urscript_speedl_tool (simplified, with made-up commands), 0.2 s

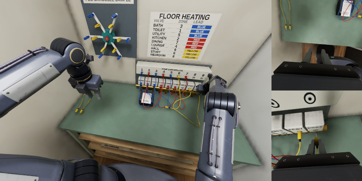R 513 589 598, 9 87 49, 98 0 -18, 12. L -189 346 330, 3 99 15, 98 0 -18, 32. Base. Camera 709, 0 69 73, 100 0 0

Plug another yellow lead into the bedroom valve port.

right: speedl(in_tool([0.005, 0.000, 0.003, 0.00, 0.00, 0.00]), a=5)
right: rq_move(254)
left: speedl(in_tool([-0.002, 0.000, -0.001, 0.00, 0.00, 0.00]), a=5)
left: rq_move(180)
set_base([0.000, 0.000, 0.00])
